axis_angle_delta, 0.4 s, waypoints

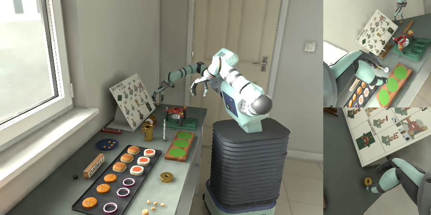R 554 -401 851, 0 0 -100, 100 8 0, 40, tips 13 13 105, 18 65 105, 3 66 105. L 431 200 1089, 0 0 -100, -76 65 0, 40, tips 13 -13 105, 18 -66 106, 3 -66 105. Base. Camera 872 1494 1531, -17 -92 -36, -98 17 1

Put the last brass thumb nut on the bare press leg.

right position: 0.2 -0.1 -3.9; gripper: 4.0; thumb: 0.0 0.0 0.0; index: 0.0 0.0 0.0
left position: 0.1 0.1 0.1; gripper: 4.0; thumb: 0.0 0.0 0.0; index: 0.0 0.0 0.0; middle: 0.0 0.1 0.0
base: 0.0 0.0 0.0
